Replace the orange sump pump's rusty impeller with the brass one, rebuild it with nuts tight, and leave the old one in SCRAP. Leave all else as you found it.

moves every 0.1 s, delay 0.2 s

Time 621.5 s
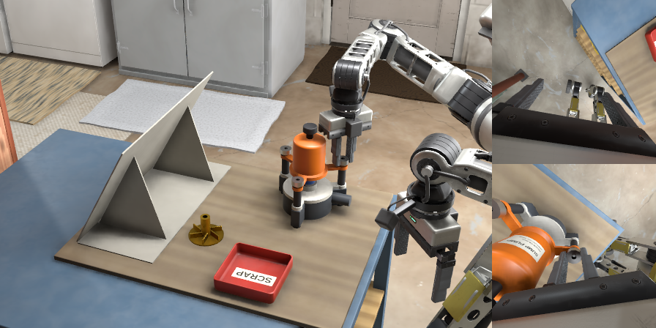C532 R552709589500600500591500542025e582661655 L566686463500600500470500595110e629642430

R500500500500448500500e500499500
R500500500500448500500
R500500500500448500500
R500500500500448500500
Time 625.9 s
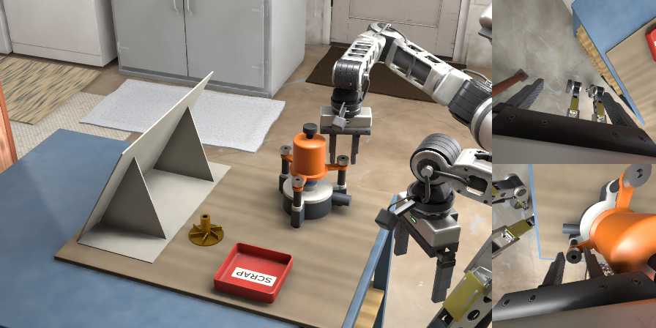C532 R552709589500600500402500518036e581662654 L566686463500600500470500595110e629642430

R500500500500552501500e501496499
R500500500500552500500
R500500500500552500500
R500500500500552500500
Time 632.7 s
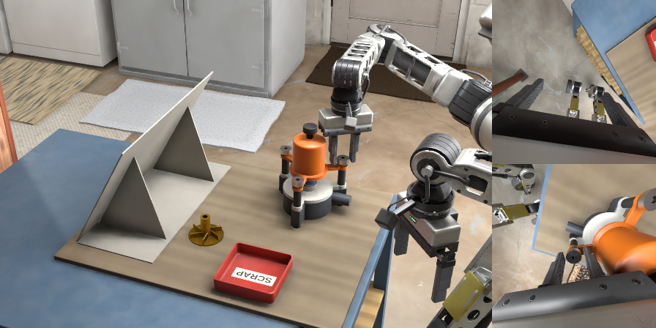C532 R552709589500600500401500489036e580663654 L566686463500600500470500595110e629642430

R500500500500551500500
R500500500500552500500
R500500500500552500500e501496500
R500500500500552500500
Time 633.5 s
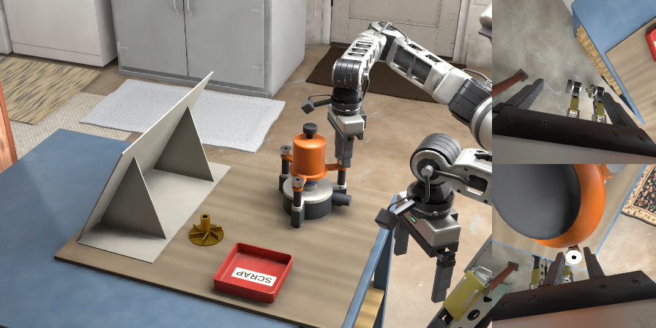C532 R552709589500600500489500599036e581662655 L566686463500600500470500595110e629642430

R500500500500552500500
R500500500500552500500
R500500500500552500500
R500500500500540500500
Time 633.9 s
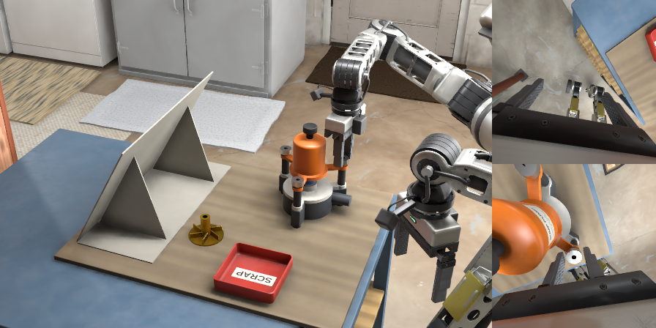C532 R552709589500600500562500578036e581661654 L566686463500600500470500595110e629642430

R500500500500519500500
hold
hold
R500500500500500500464
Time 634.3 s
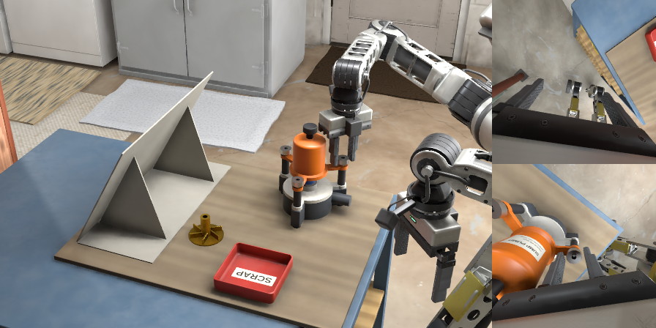C532 R552709589500600500591500542036e581661655 L566686463500600500470500595110e629642430

hold
hold
hold
R500500500500496500500
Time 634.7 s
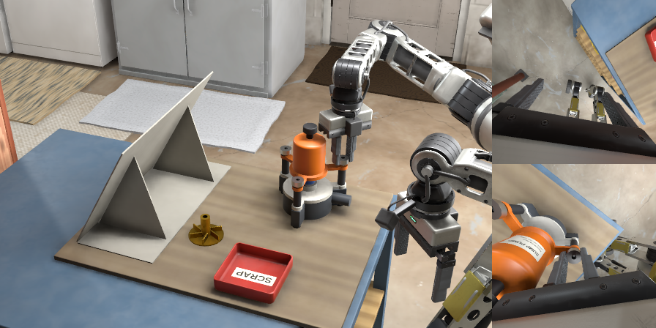C532 R552709589500600500591500542025e581661655 L566686463500600500470500595110e629642430

R500500500500478500500e501497500
R500500500500458500500
R500500500500449500500
R500500500500448500500
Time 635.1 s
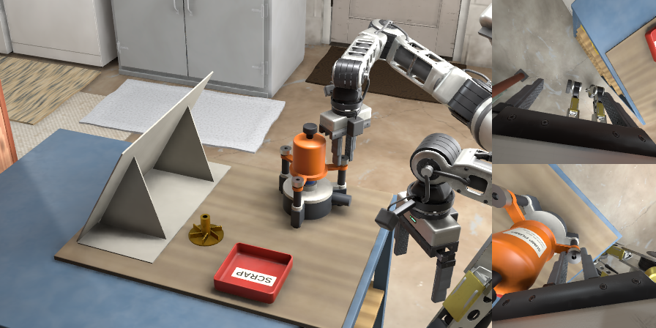C532 R552709589500600500579500561025e582660655 L566686463500600500470500595110e629642430

R500500500500447500500
R500500500500447500500e500500500
R500500500500448500500
R500500500500448500500
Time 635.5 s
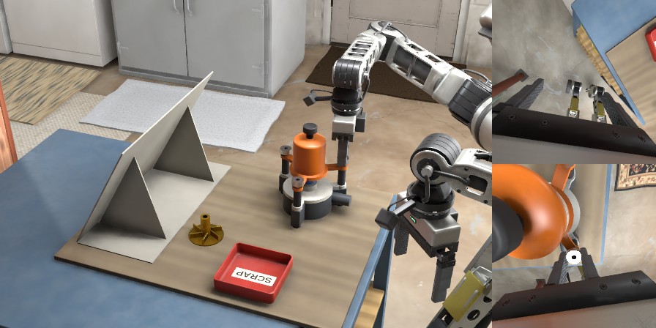C532 R552709589500600500512500599025e581662654 L566686463500600500470500595110e629642430

R500500500500447500500
R500500500500447500500e500500500
R500500500500447500500
R500500500500447500500
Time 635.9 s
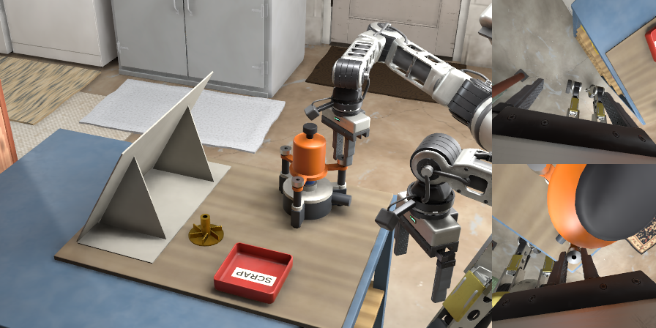C532 R552708589500600500438500578025e581662654 L566686463500600500470500595110e629642430

R500500500500448500500
R500500501500448500500e500500499
R500500501500447500500
R500500501500447500500
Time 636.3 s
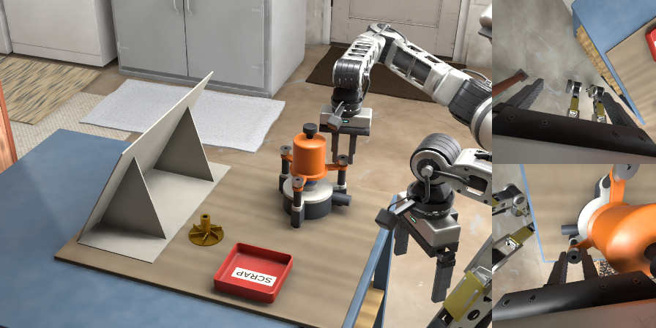C532 R552708589500600500401500510025e580663654 L566686463500600500470500595110e629642430

R500500500500448500500
R500500500500448500500e500500500
R500500500500447500500
R500500500500447500500
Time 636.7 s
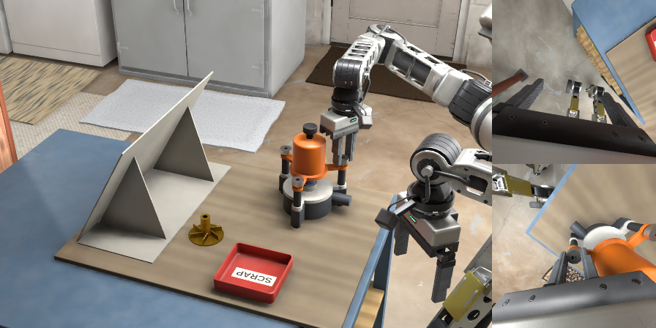C532 R552708589500600500423500437025e580664654 L566686463500600500470500595110e629642430

R500500500500447500500
R500499500500447500500e500499500
R500499500500448500500
R500498500500448500500
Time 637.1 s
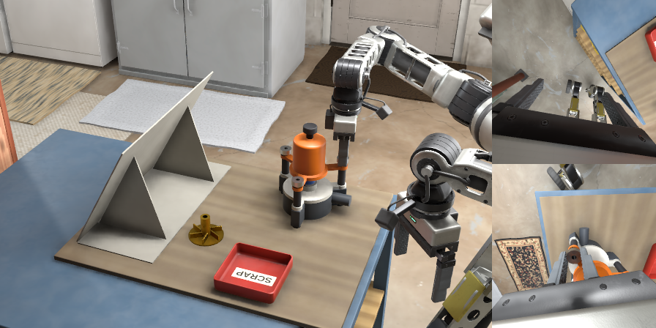C532 R552708589500600500492500400025e580664654 L566686463500600500470500595110e629642430

R500499500500447500500
R499499500500451500500
R500499500500470500500
R500500500500489500500
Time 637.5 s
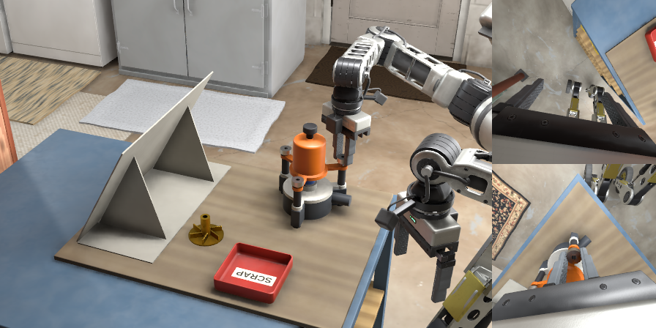C532 R552708589500600500565500424025e580665655 L566686463500600500470500595110e629642430

hold
R500500500
R500498500
R499489501500502500500e501493499
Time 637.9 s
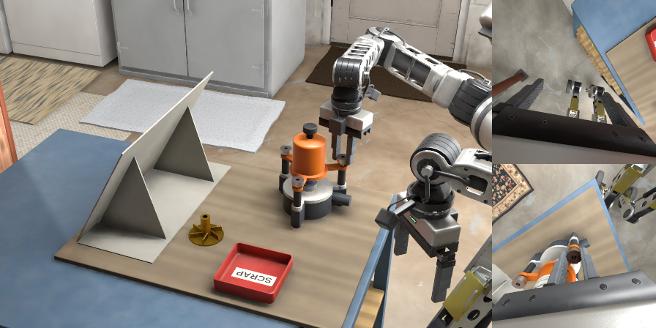C532 R552708589500600500577500437025e580665654 L566686463500600500470500595110e629642430

R497480505500507500500
R492480515500523500500
R486485526500540500500
R481494530500548500500
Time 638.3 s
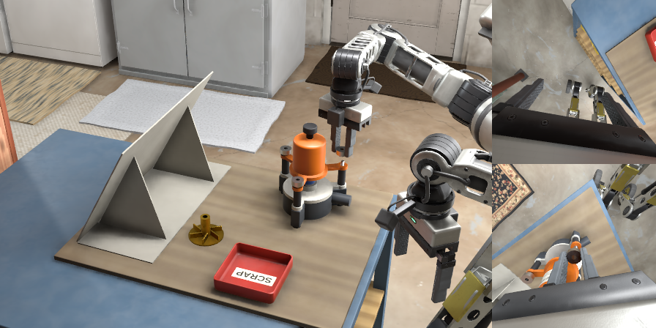C532 R551702591500600500571500430025e581663654 L566686463500600500470500595110e629642430

R479502530500549500500
R476508528501549500500
R474511526501550500500
R472516523500550500500e502500501
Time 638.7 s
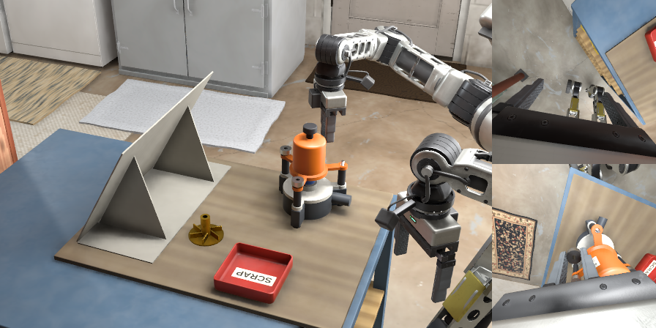C532 R543701604500600499508499400025e585666658 L566686463500600500470500595110e629642430

R470521521500550500500e498501499
R468522518501550501500e494500496
R466524514501549501500
R465523510500549501500
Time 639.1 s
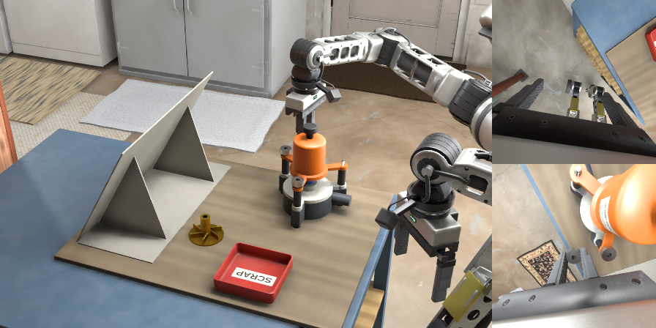C532 R530708614501600500437500423025e585667658 L566686463500600500470500595110e629642430

R464523507500550501500
R463523504500550501500
R463524501500549500500
R464527498500548500500
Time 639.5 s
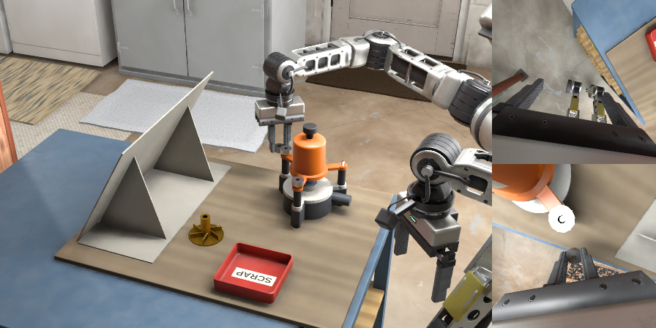C532 R515719618500600500401500487025e579667654 L566686463500600500470500595110e629642430

R468528496500543501500e477503476
R480528497500527501500
R492525498500511501500
R498518498
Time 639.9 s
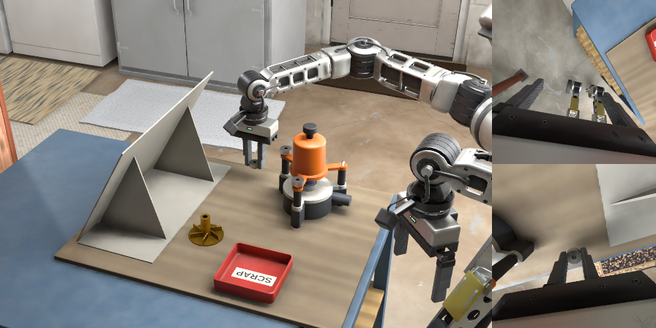C532 R500730618501600500414500552025e569668644 L566686463500600500470500595110e629642430

R499509499
R500503499
hold
hold
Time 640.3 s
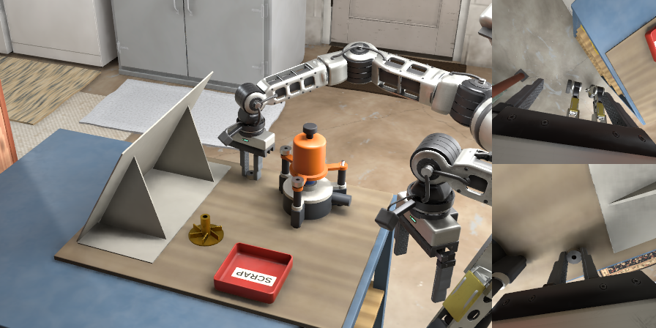C532 R499737618500600500417500556025e567670642 L566686463500600500470500595110e629642430

R500502499500500500511
hold
hold
hold
R501494500
